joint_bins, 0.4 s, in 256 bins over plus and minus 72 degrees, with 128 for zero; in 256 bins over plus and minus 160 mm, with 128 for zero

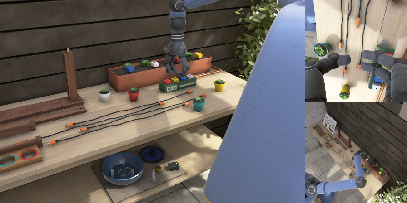R joints 122 53 -133 105 -72 18 150, 705 -438 137, -8 2 -100, 97 -22 -8, 22, tips 0 -23 158, 15 21 160, -15 21 160. Torso joints 614. Base. Camera -83 630 687, 59 -66 -47, -74 -67 2

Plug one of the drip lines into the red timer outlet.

115 129 134 126 130 120 128 38 128 128 128 128 128 128 128 128 128 129 128 128 128
